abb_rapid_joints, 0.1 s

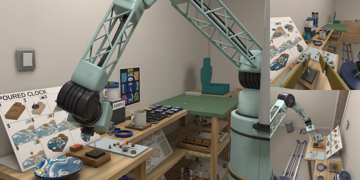R joints -66 54 94 -44 82 -16, 514 505 922, 40 -76 -50, -91 -39 -13, 42. Torso joints 89. Camera -109 1240 1212, 54 -83 -14, -84 -54 -1
MoveAbsJ [-65.5,53.6,94.1,-43.7,81.7,-16.5], vmax, fine, tool0;
g_MoveTo 41.9;
Set_torso [89.0];

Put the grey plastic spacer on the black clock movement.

MoveAbsJ [-69.0,51.1,107.4,-55.9,74.1,-12.2], vmax, fine, tool0;
